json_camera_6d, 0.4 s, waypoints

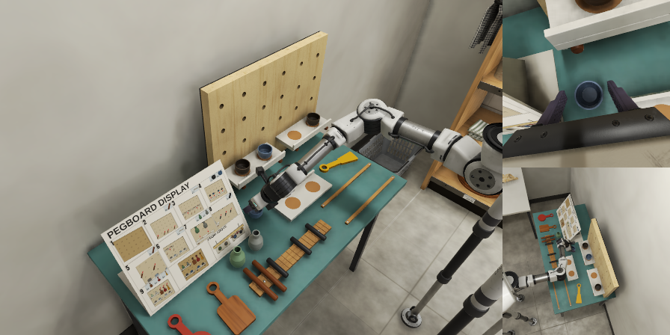R 13 131 1300, -38 34 86, 71 -48 51, 76. Base. Camera 1801, 1 -72 -70
{"arm": {"position": [0.013, 0.131, 1.300], "rotation": [-0.590, -0.805, 0.059, 0.711, -0.484, 0.511], "gripper": 0.076}, "base": [0.000, 0.000, 0.000]}

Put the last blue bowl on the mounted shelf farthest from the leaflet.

{"arm": {"position": [0.013, 0.156, 1.324], "rotation": [-0.591, -0.804, 0.059, 0.711, -0.485, 0.509], "gripper": 0.076}, "base": [0.000, 0.000, 0.000]}
